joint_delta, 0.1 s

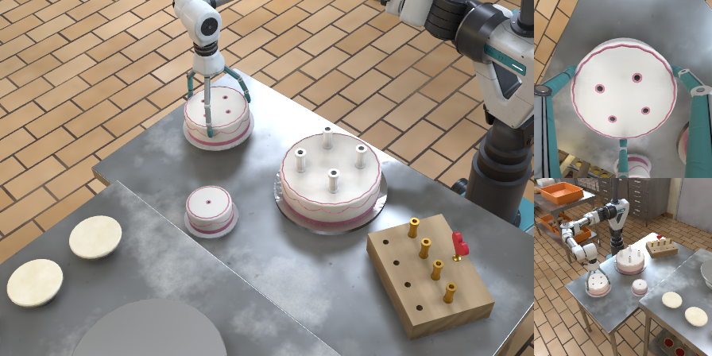R joints 122 68 -110 68 -83 91 72, 609 -530 85, 0 0 -100, -28 96 0, 172, tips 0 -92 200, 80 47 200, -79 46 200. Torso joints 188. Base. Camera 1246 674 1292, -37 -56 -74, -80 60 -6

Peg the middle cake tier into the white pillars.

R547497520566502558525485t500528506i464476507m535479507 B500500500
